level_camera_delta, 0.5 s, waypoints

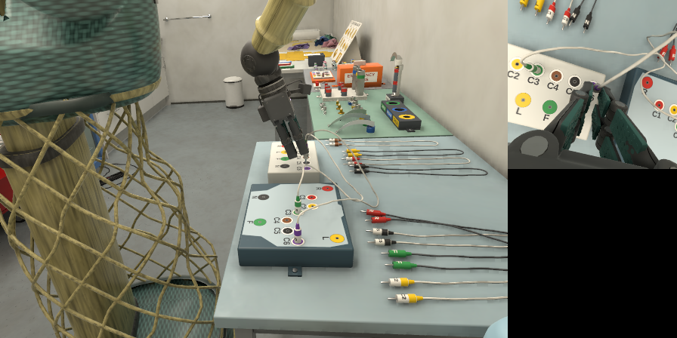R 83 325 781, 33 94 -6, -8 -3 -100, 11. Base. Camera 424, -3 43 90, 100 7 0

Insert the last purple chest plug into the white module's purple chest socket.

R500504500500501498489 B500500500
